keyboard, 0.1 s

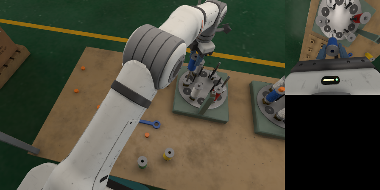R 226 568 516, 0 100 0, 31 0 -95, 39. Base. Camera 1605, -1 86 51, 100 1 0

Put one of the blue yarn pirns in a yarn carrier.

> f2 x38
